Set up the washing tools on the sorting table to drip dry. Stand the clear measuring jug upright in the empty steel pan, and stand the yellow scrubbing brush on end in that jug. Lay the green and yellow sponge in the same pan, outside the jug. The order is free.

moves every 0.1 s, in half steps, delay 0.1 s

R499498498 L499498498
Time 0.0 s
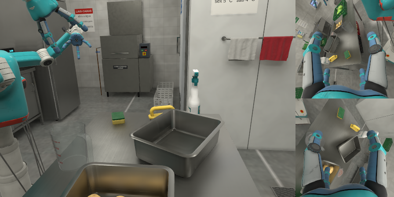C518 R436502415535581546593475473126t500427623i572500623m500572623r428500623e386511354 L396519556526543413404501472126t500573623i573500623m500427623r427500623e323538601

Rt500497499i503500499m500503499r497500499
Rt500488494i513500494m500513494r487500494
Rt500477485i524500485m500524485r476500485
Rt500473479i527500479m500527479r473500479
Rt500480482i520500481m500520481r480500481
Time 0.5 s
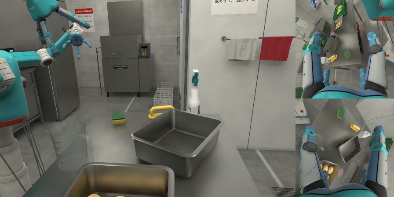C518 R437502415535581546593475473126t500410613i589500614m500589614r411500614e386511354 L396519556526542413404501472126t500573623i573500623m500427623r427500623e323538601

hold
hold
hold
R499500503i503500497m500503497r497500497
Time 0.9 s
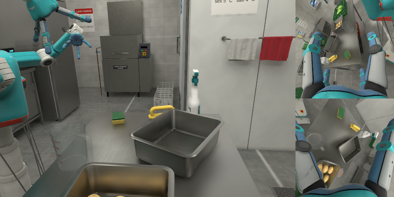C518 R437502415535581546593475473126t500396600i602500603m500602603r398500603e386511354 L396519556526542413404501472126t500573623i573500623m500427623r427500623e323538601

R500510513501504502500t500508507i495500505m500495505r505500505
R504522527500510504500t500511510i490500508m500490508r510500508
R508538543499516507500t500508506i488500509m500488509r512500509
R509550560500520509500i488500508m500488508r512500508
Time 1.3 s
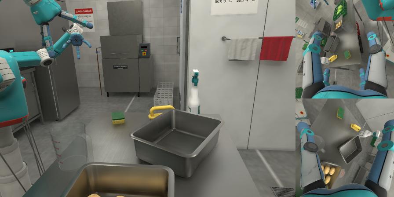C518 R437506419536582544592477468126t500410613i595500609m500595609r405500609e386511354 L396519555526543413404501472126t500573623i573500623m500427623r427500623e323538601

R512560570501522511500i488500508m500488508r512500508
R514566573502524513500t500498496i489500507m500489507r511500507
R513568576502526513500t500505503i488500508m500488508r512500508
R511568577501526511500t500507505i488500506m500488506r512500506
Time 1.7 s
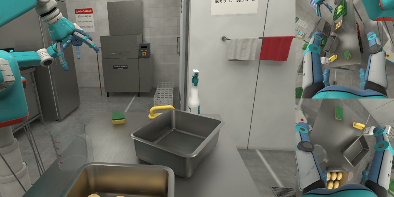C518 R440518432536585538588484454126t500407610i583500617m500583617r417500617e390507357 L396519556526543413404501472126t500573623i573500623m500427623r427500623e323538601

R511568577501526511500t500513509i489500504m500489504r511500504
R513566576501526511500t500514508i489500502m500489502r511500502
R513568576501528511500t500513507
R513568576501528511500t500510504i494500500m500494500r506500500
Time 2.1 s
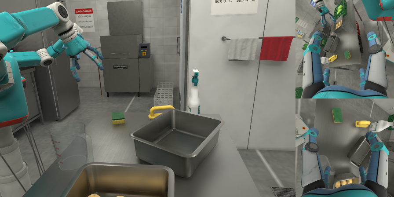C518 R442533448535588531578491438126t500421619i569500623m500569623r431500623e405505365 L396519556526543413404501472126t500573623i573500623m500427623r427500623e323538601

R513568576503528510500t500509502i496500500m500496500r504500500
R512568579502528508500t500509501
R511568577499528507500t500504500e579526588
R511568577499528507500t500503500
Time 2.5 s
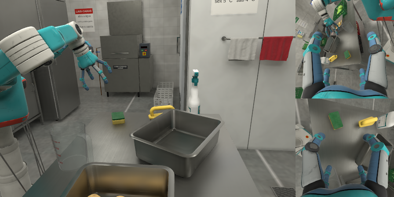C518 R445549465534591524564496423115t500434623i563500623m500563623r437500623e425509381 L396519556526543413404501472126t500573623i573500623m500427623r427500623e323538601

R511566577501528506500t500501500i496500501m500496501r504500501 L498496501
R511568577501530506500t500506502i488500502m500488502r512500502 L497496499
R512568574501530506500t500502500i496500501m500496501r504500501
R512566574501528506500t500500499i504500499m500504499r496500499
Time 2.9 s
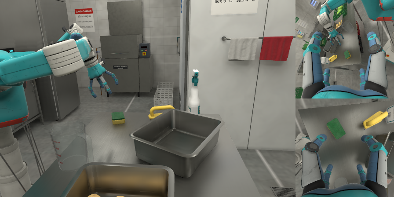C518 R449567484533593515543499410104t500439624i556500624m500556624r444500624e438516403 L396519556526543413404501472126t500573623i573500623m500427623r427500623e323538601

R509562569500526504500
R507554561499522503500
R507540546501516502500
R503526530501512502500
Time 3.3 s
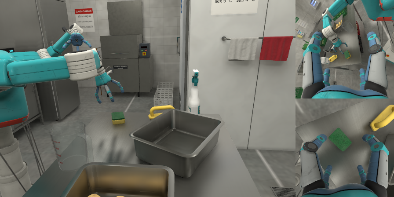C518 R451579497532594508527499404110t500438623i562500623m500562623r438500623e444525422 L396519556526542413404500472126t500573623i573500623m500427623r427500623e323538601

R501512515
hold
hold
hold
